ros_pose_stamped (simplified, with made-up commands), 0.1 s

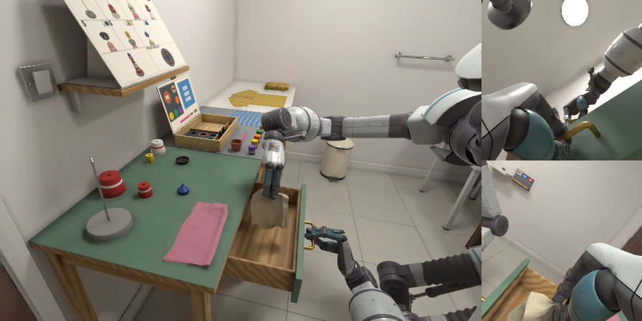R 654 19 872, -1 31 -95, 0 95 31, 0, tips 21 46 153, 29 66 155, 6 65 154. L 507 11 718, 98 1 18, 18 -1 -98, 0, tips 22 -52 153, 31 -64 154, 7 -60 154. Base. Camera 611 691 1359, 19 -85 -49, -97 -24 3
right_pose: {position: {x: 0.6544, y: 0.0192, z: 0.8720}, orientation: {x: 0.001, y: -0.988, z: -0.156, w: 0.005}}
right_gripper: {position: 0.0000}
right_thumb: {thumb_x: 0.0212, thumb_y: 0.0462, thumb_z: 0.1533}
right_index: {index_x: 0.0294, index_y: 0.0660, index_z: 0.1548}
right_middle: {middle_x: 0.0059, middle_y: 0.0647, middle_z: 0.1545}
left_pose: {position: {x: 0.5074, y: 0.0109, z: 0.7180}, orientation: {x: -0.459, y: 0.448, z: -0.543, w: 0.543}}
left_gripper: {position: 0.0000}
left_thumb: {thumb_x: 0.0221, thumb_y: -0.0518, thumb_z: 0.1526}
left_index: {index_x: 0.0306, index_y: -0.0640, index_z: 0.1543}
left_middle: {middle_x: 0.0066, middle_y: -0.0600, middle_z: 0.1540}
base: {forward: 0.0000, left: 0.0000, turn_left: 0.000}

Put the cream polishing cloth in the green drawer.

right_pose: {position: {x: 0.6473, y: 0.0292, z: 0.8357}, orientation: {x: 0.001, y: -0.986, z: -0.166, w: 0.005}}
right_gripper: {position: 0.0006}
right_thumb: {thumb_x: 0.0225, thumb_y: 0.0595, thumb_z: 0.1492}
right_index: {index_x: 0.0296, index_y: 0.0575, index_z: 0.1520}
right_middle: {middle_x: 0.0064, middle_y: 0.0620, middle_z: 0.1526}
left_pose: {position: {x: 0.5021, y: 0.0099, z: 0.7171}, orientation: {x: -0.458, y: 0.449, z: -0.543, w: 0.543}}
left_thumb: {thumb_x: 0.0286, thumb_y: -0.0758, thumb_z: 0.1425}
left_index: {index_x: 0.0285, index_y: -0.0427, index_z: 0.1440}
left_middle: {middle_x: 0.0061, middle_y: -0.0569, middle_z: 0.1523}
